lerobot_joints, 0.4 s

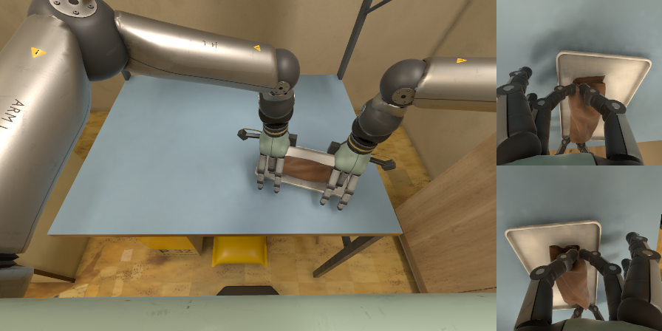R joints 109 51 -120 119 -67 5 -8, 454 -248 36, -1 7 -100, -95 30 3, 0, tips 0 -11 145, 23 77 146, 0 6 147, -23 78 145. L joints 103 -1 -113 85 -63 15 -19, 505 -83 37, -1 -8 -100, 96 -28 1, 0, tips 0 7 145, 23 -78 145, 0 -10 146, -23 -78 145. Torso joints 680. Base. Camera 127 -3 576, 57 0 -82, -1 -100 0
{"right_j1.pos": 108.9, "right_j2.pos": 51.4, "right_j3.pos": -120.4, "right_j4.pos": 118.6, "right_j5.pos": -67.4, "right_j6.pos": 5.1, "right_j7.pos": -7.8, "right_grip.pos": 0, "right_thumb_x.pos": 0.0, "right_thumb_y.pos": -10.6, "right_thumb_z.pos": 145.3, "right_index_x.pos": 23.0, "right_index_y.pos": 77.3, "right_index_z.pos": 145.5, "right_middle_x.pos": 0.0, "right_middle_y.pos": 6.1, "right_middle_z.pos": 147.1, "right_ring_x.pos": -23.0, "right_ring_y.pos": 78.0, "right_ring_z.pos": 144.7, "left_j1.pos": 102.8, "left_j2.pos": -1.4, "left_j3.pos": -112.9, "left_j4.pos": 84.9, "left_j5.pos": -63.2, "left_j6.pos": 15.3, "left_j7.pos": -18.8, "left_grip.pos": 0, "left_thumb_x.pos": 0.0, "left_thumb_y.pos": 7.3, "left_thumb_z.pos": 145.2, "left_index_x.pos": 23.0, "left_index_y.pos": -77.5, "left_index_z.pos": 144.9, "left_middle_x.pos": 0.0, "left_middle_y.pos": -10.4, "left_middle_z.pos": 146.0, "left_ring_x.pos": -23.0, "left_ring_y.pos": -77.6, "left_ring_z.pos": 145.0, "t1.pos": 680.4, "forward.pos": 0.0, "left.pos": 0.0, "turn_left.pos": 0.0}

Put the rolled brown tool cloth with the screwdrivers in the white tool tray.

{"right_j1.pos": 108.3, "right_j2.pos": 51.3, "right_j3.pos": -120.5, "right_j4.pos": 118.1, "right_j5.pos": -67.3, "right_j6.pos": 5.9, "right_j7.pos": -8.1, "right_grip.pos": 0, "right_thumb_x.pos": 0.0, "right_thumb_y.pos": 16.1, "right_thumb_z.pos": 129.9, "right_index_x.pos": 23.0, "right_index_y.pos": 78.7, "right_index_z.pos": 144.6, "right_middle_x.pos": 0.0, "right_middle_y.pos": -31.7, "right_middle_z.pos": 120.2, "right_ring_x.pos": -23.0, "right_ring_y.pos": 78.9, "right_ring_z.pos": 144.3, "left_j1.pos": 102.4, "left_j2.pos": -2.0, "left_j3.pos": -113.2, "left_j4.pos": 84.2, "left_j5.pos": -63.6, "left_j6.pos": 16.0, "left_j7.pos": -18.9, "left_grip.pos": 0, "left_thumb_x.pos": 0.0, "left_thumb_y.pos": -17.3, "left_thumb_z.pos": 129.6, "left_index_x.pos": 23.0, "left_index_y.pos": -77.9, "left_index_z.pos": 144.8, "left_middle_x.pos": 0.0, "left_middle_y.pos": 26.4, "left_middle_z.pos": 122.3, "left_ring_x.pos": -23.0, "left_ring_y.pos": -78.3, "left_ring_z.pos": 145.0, "t1.pos": 680.4, "forward.pos": 0.0, "left.pos": 0.0, "turn_left.pos": 0.0}
